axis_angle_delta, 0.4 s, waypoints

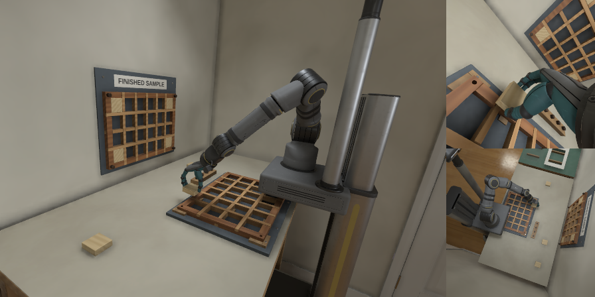R 394 304 872, 4 -5 -100, 100 -6 5, 50, tips 13 7 104, 20 69 105, 6 69 105. Base. Camera 0 943 1236, 39 -88 -27, -90 -43 9

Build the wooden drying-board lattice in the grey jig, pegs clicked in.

position: -5.0 4.0 -0.9; rotation: -0.09 -0.22 0.97 2.7; gripper: 3.5; thumb: 0.1 1.7 -0.2; index: -0.1 -0.8 -0.1; middle: 0.0 -0.9 -0.2
